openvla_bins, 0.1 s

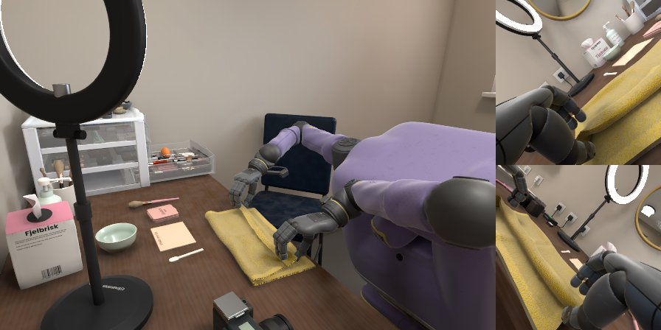R -20 116 906, -28 96 -4, -58 -20 -79, 28, tips 17 18 105, 26 62 106, 7 62 106. L 93 195 666, -39 91 12, 82 29 49, 29, tips 17 -18 106, 26 -62 106, 7 -62 106. Camera 420, 1 -95 -30

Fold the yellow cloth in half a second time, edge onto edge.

128 126 127 130 127 126 103 128 125 128 128 131 128 128 131 128 128 125 127 129 130 127 89 128 128 128 128 128 128 128 128 128
